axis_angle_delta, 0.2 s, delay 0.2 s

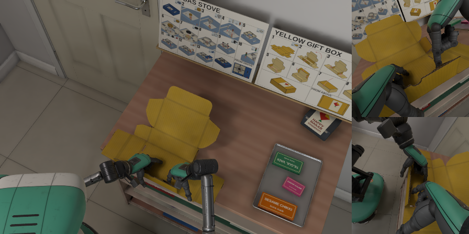R 418 -179 65, -32 -12 -94, 32 92 -22, 68, tips 15 -12 123, 15 98 126, 6 44 74, -10 40 66, -22 39 60. L 446 -50 6, 7 -35 -93, -98 14 -13, 65, tips 16 7 123, 15 -103 124, 6 -44 75, -10 -40 66, -22 -39 59. Base. Camera -6 -404 1437, 44 23 -87, 45 -89 -2

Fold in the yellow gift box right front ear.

right position: 3.7 0.4 2.7; rotation: 0.49 -0.05 -0.87 0.6; gripper: 6.7; index: 0.0 0.1 -0.1; middle: 0.0 0.0 0.0; ring: 0.0 0.0 0.0; little: 0.0 0.1 0.0
left position: -0.1 0.2 -1.1; rotation: 0.30 0.95 0.11 2.2; gripper: 5.0; thumb: 0.0 0.0 0.0; index: -0.1 1.1 0.2; middle: 0.0 0.1 -0.1; ring: 0.0 0.0 -0.1; little: 0.0 0.1 -0.1
base: 0.0 0.0 0.0
